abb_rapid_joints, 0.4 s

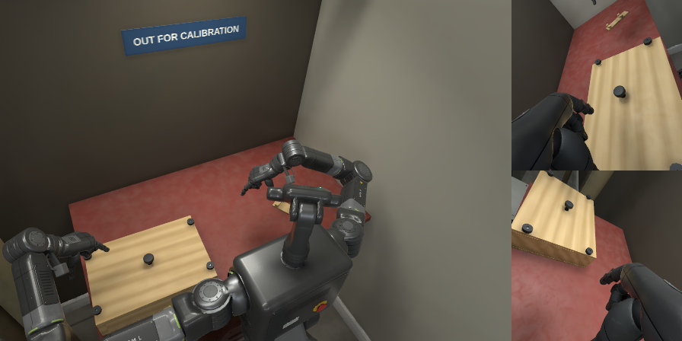R joints 80 52 -54 126 93 -80 10, 358 -115 1106, 1 -1 -100, 45 89 0, 72, tips 15 -12 123, 15 105 124, 7 44 74, -10 40 66, -22 39 60. L joints 82 93 -63 91 124 -91 -61, 337 479 1102, 0 0 -100, -41 91 0, 71, tips 15 12 123, 15 -105 124, 7 -43 74, -10 -40 66, -22 -39 60. Torso joints 317. Base. Camera -318 369 2026, 59 -41 -69, -49 -87 9
T_ROB_R: MoveAbsJ [80.0,51.7,-54.1,125.8,93.4,-79.7,9.8], vmax, fine, tool0;
T_ROB_R: g_MoveTo 71.8;
T_ROB_R: Set_thumb [14.9,-12.4,122.9];
T_ROB_R: Set_index [14.7,105.2,123.5];
T_ROB_R: Set_middle [6.6,43.6,74.1];
T_ROB_R: Set_ring [-10.2,40.1,66.0];
T_ROB_R: Set_little [-21.7,38.8,59.7];
T_ROB_L: MoveAbsJ [82.1,92.6,-62.9,90.9,124.3,-91.5,-61.3], vmax, fine, tool0;
T_ROB_L: g_MoveTo 71.4;
T_ROB_L: Set_thumb [14.9,12.2,122.6];
T_ROB_L: Set_index [15.0,-105.1,123.9];
T_ROB_L: Set_middle [6.5,-43.3,74.0];
T_ROB_L: Set_ring [-9.6,-40.2,65.7];
T_ROB_L: Set_little [-21.6,-38.8,59.7];
Set_torso [317.0];
Set_base [0.0,0.0,0.0];

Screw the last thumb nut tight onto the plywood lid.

Stop;
